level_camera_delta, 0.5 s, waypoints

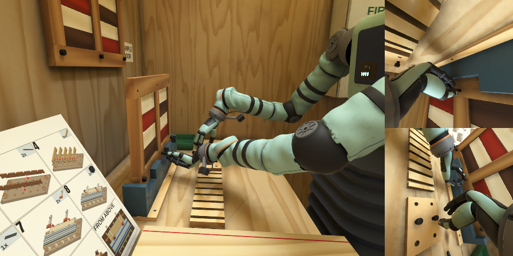R 45 285 842, -8 99 12, -80 1 -60, 20, tips 13 23 104, 17 56 106, 3 55 105. L -73 270 725, -96 -20 20, 1 -74 -67, 6, tips 13 -28 105, 18 -45 105, 4 -49 106. Base. Camera 353, 0 24 97, 100 1 0

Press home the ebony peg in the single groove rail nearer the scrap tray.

R500500500500500500499t499501500 L496500500500500500497t500499500i500500500m500501500 B501500500
